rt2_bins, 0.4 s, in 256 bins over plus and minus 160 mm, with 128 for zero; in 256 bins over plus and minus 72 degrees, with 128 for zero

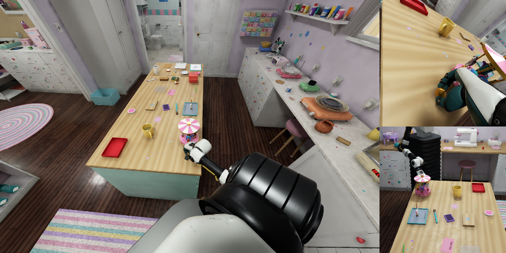R 387 -374 28, 0 1 -100, 100 -7 0, 19, tips 15 30 124, 24 64 125, 6 64 125, -10 43 56, -22 42 50. Base. Head -44 47. Camera 48 -57 803, 50 -47 -73, -69 -72 0

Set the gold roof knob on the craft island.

0 129 128 120 128 128 128 242 128 128 128 128 128 128 128 128 128 128 128 128 128 128 128 128 128 128 128 128
